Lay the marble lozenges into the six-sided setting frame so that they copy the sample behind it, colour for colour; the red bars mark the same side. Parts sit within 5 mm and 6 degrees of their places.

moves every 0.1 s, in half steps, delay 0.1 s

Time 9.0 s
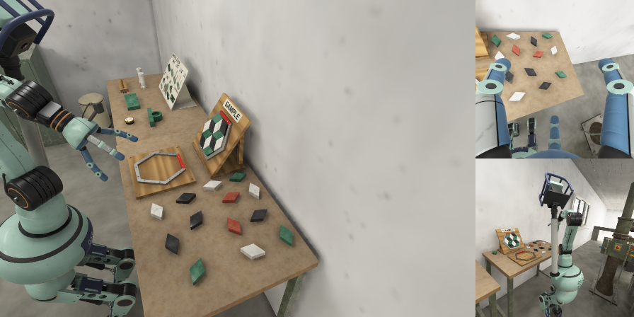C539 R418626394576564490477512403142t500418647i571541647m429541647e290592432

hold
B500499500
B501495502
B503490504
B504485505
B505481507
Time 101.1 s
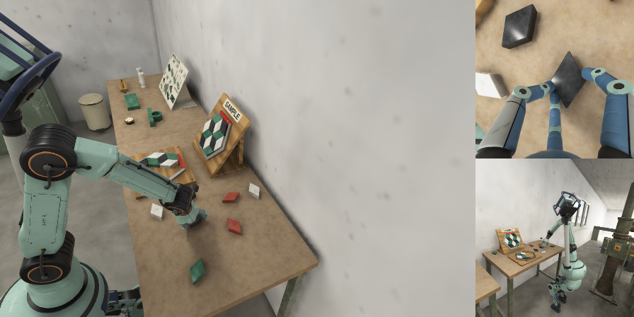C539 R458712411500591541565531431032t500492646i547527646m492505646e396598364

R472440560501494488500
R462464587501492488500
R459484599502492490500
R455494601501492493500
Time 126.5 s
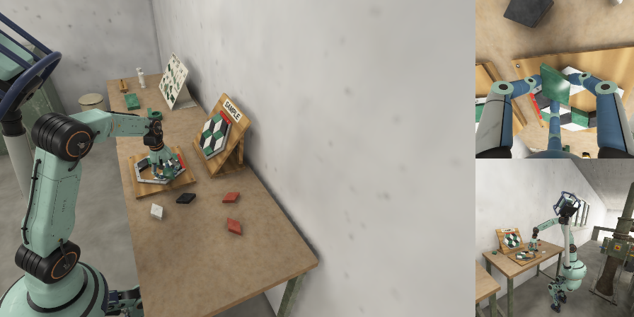C539 R428703466512599508403509522049t500469646i530517647m473516647e394603384

R475506566489482516500
R484508542494488511500
R493506523496494506500
R496504511497498503500
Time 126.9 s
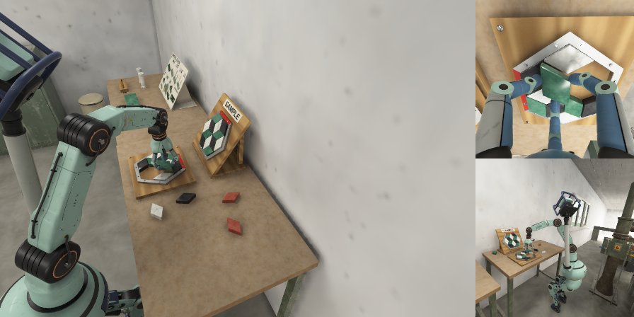C539 R423704479501600501400501510049t500469646i530517647m473516647e397612400

R497502503501498502500
R500500500
hold
hold
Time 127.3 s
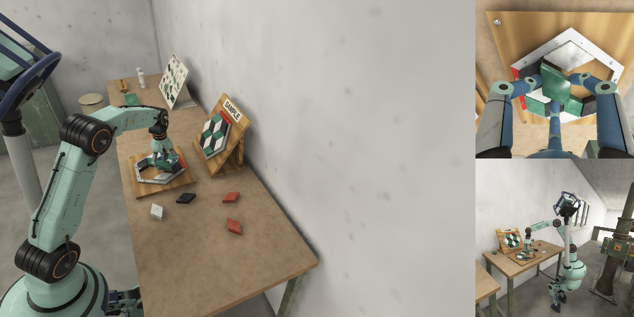C539 R422705480500600501400500508049t500469646i530517647m473516647e397613402

hold
R502508499500502500500
R502518499501504497500
R502518499
R500514500
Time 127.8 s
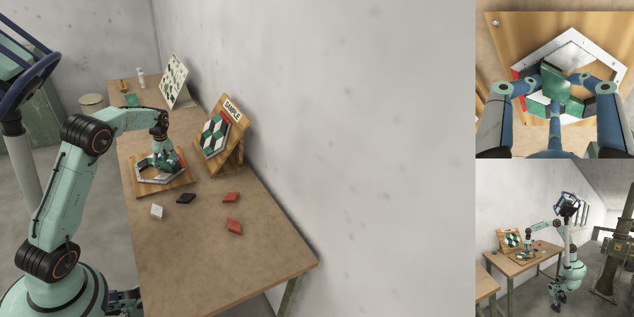C539 R422708480501600501401501510049t500469646i530517647m473516647e397613402

R500512500
R500510500
R504506498
R506502499
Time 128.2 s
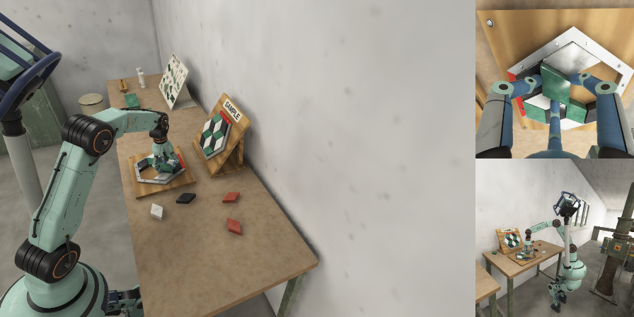C539 R423710480501600501401501510049t500469646i530517647m473516647e398614403

hold
R501500502
Rt501508498i483492494m515495495
hold
Rt500506498i487494496m511496497
Rt500502499i495498499m504498499
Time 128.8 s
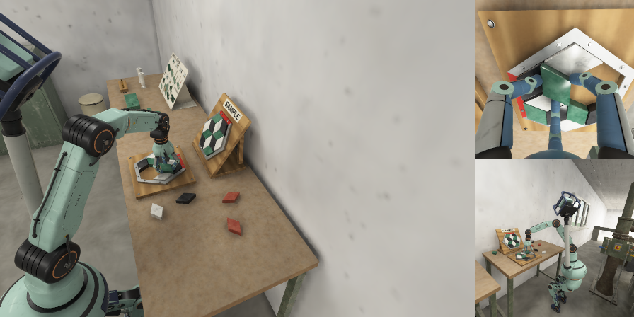C539 R423710480501600501401501510049t500470646i530517647m473517647e398614403

Rt500499500i501500500m499500500
Rt500497500i503501500m497501500
Rt500496500i503502500m497502500
hold
Rt500498500i501501500m498502500
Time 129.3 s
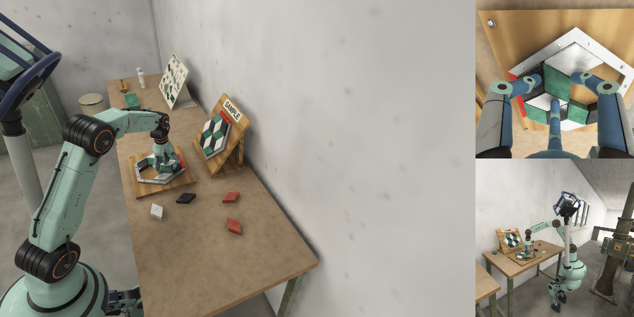C539 R423710480501600501401501510054t500467646i533518647m471518647e398614403

hold
hold
hold
R500486500
R501470497502500499500
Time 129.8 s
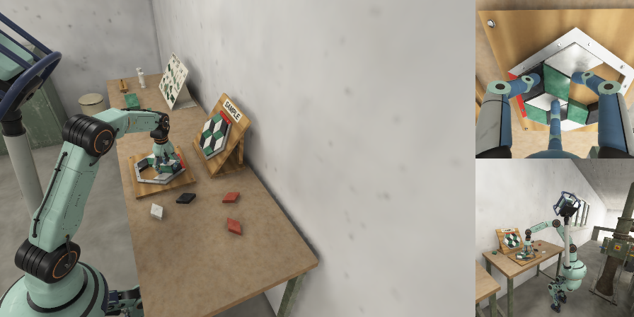C539 R423710480501600501401501510058t500465646i534519647m469520647e398614403

R508450479511500491500t500499500i498499500m500499500
R515440456520500480500
R527452427524500474500t500499500m499499500
R538474409524500474500
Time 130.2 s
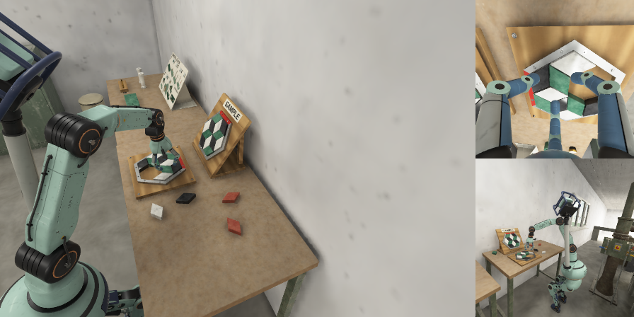C539 R427698471513598514401512511058t500464646i532518647m468519647e394603387

R542490398520500476500
R543498395517500479500
R543500395513502481500
R546500396508502483500
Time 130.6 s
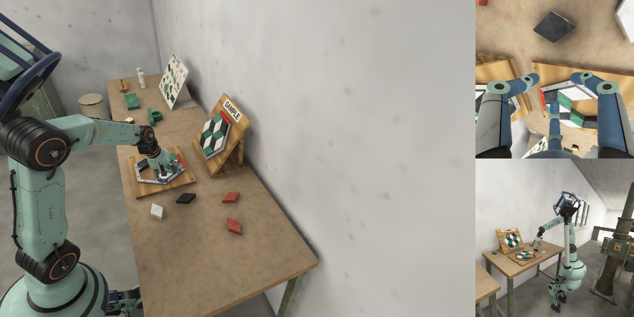C539 R437697449529592527404526514058t500464646i532518647m468519647e387596364

R545500399503500488500
R544502397500502491500
R546500396497502493500
R547500398494502496500
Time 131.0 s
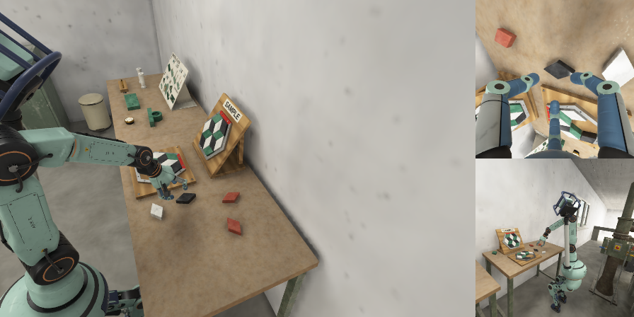C539 R446697429535589529406532515058t500464646i532518647m468519647e380594355

R543500409491502500500
R538500422489502500500
R529498441490502502500
R521498458490502502500
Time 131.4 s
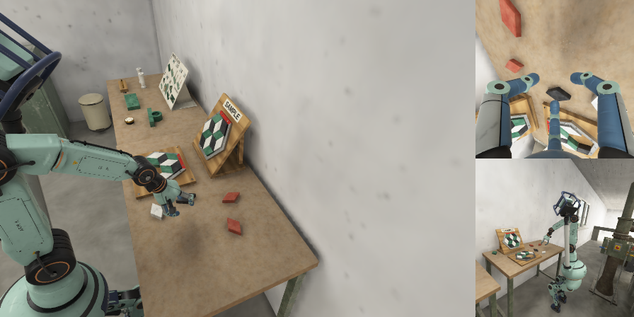C539 R455697409536590524407533514058t500464646i532518647m468519647e373593352

R513500475
R506502489
R503500497498502501500
hold
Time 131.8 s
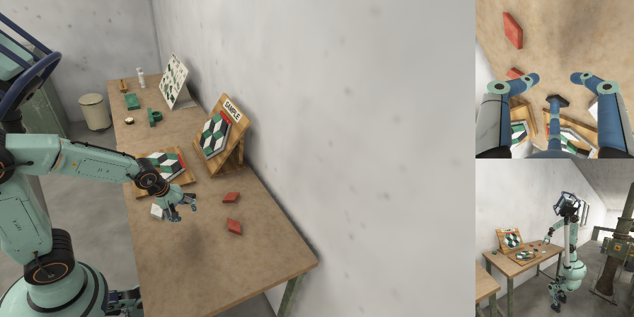C539 R456697406535591521407533513058t500464646i532518647m468519647e373593352

R500500500
hold
hold
B500502500
B500504500
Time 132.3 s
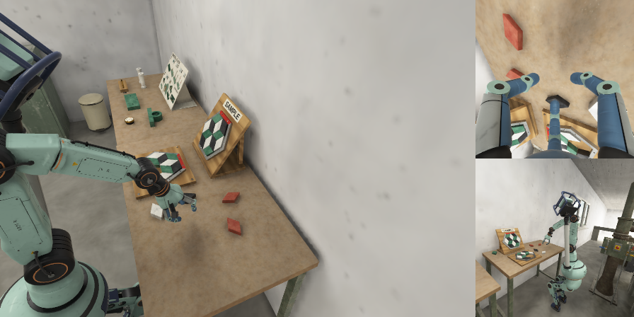C539 R456697406535591521407533514058t500464646i532518647m468519647e373593353

B500507500
B500511500
B500514500
B500516500
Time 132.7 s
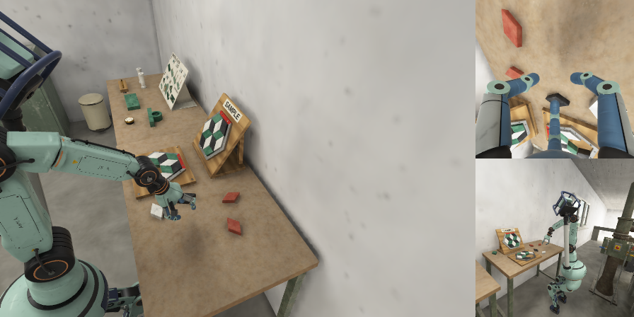C539 R455697409535591521407533514058t500464646i532518647m468519647e371593357

B500519499
B500522499
B500524500
B500526500
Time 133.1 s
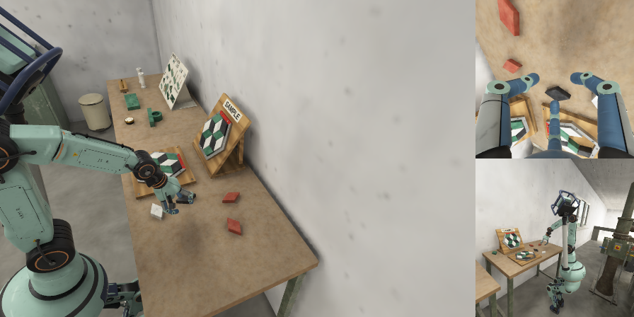C539 R451697417535591521407533514058t500464646i532518647m468519647e368593365

B500529500
B501531500
B501533499
B500534499
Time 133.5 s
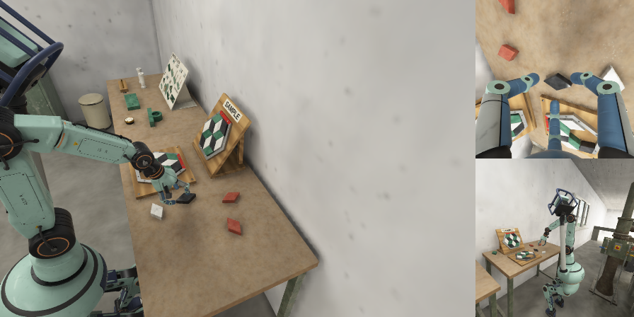C539 R446697429535591521407533514058t500464646i532518647m468519647e362593378

B500536500
B500537500
B500538499
B500538499
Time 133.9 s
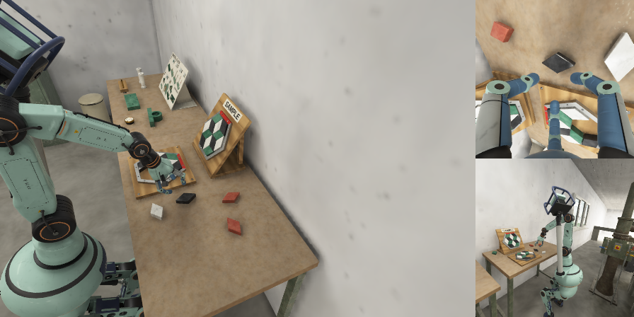C539 R441697441535591521407533514058t500464646i532518647m468519647e357593389

B500539500
B500539500
B501539499
B501539499
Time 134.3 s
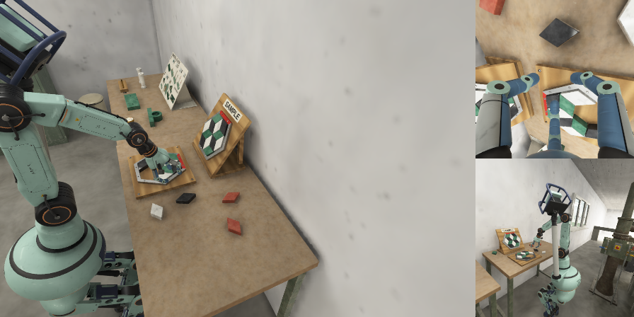C539 R433697459535591521407533514058t500464646i532518647m468519647e349593408

B500539500
B500537500
B500536499
B500535499
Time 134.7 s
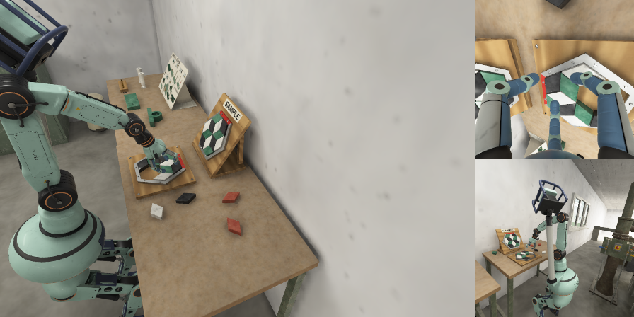C539 R427697472535591520407533514058t500464646i532518647m468519647e344593420

B500534500
B500533500
B500531500
B500528499
